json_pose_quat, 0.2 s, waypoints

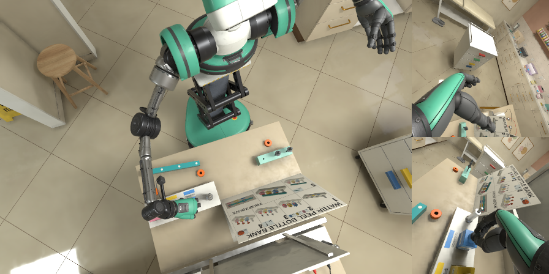R 529 -414 139, 2 3 -100, 40 91 4, 3, tips 15 37 124, 24 57 125, 6 54 125, -10 41 59, -22 41 53. L 384 315 545, 86 -39 -34, -22 -87 44, 96, tips 15 12 123, 21 -106 124, 4 -106 125, -13 -107 122, -28 -104 102. Base. Camera 543 -348 1110, -24 12 -96, 45 89 0
{"right": {"position": [0.529, -0.414, 0.139], "rotation": [0.007, 0.206, 0.978, 0.019], "gripper": 0.003, "thumb": [0.015, 0.037, 0.124], "index": [0.024, 0.057, 0.125], "middle": [0.006, 0.054, 0.125], "ring": [-0.010, 0.041, 0.059], "little": [-0.022, 0.041, 0.053]}, "left": {"position": [0.384, 0.315, 0.545], "rotation": [0.252, 0.818, 0.025, 0.516], "gripper": 0.096, "thumb": [0.015, 0.012, 0.123], "index": [0.021, -0.106, 0.124], "middle": [0.004, -0.106, 0.125], "ring": [-0.013, -0.107, 0.122], "little": [-0.028, -0.104, 0.102]}, "base": [0.000, 0.000, 0.000]}

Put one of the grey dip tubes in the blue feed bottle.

{"right": {"position": [0.529, -0.414, 0.137], "rotation": [0.006, 0.206, 0.978, 0.017], "gripper": 0.005, "thumb": [0.015, 0.036, 0.124], "index": [0.024, 0.058, 0.125], "middle": [0.006, 0.055, 0.125], "ring": [-0.010, 0.041, 0.060], "little": [-0.021, 0.041, 0.054]}, "left": {"rotation": [0.253, 0.817, 0.024, 0.518]}}
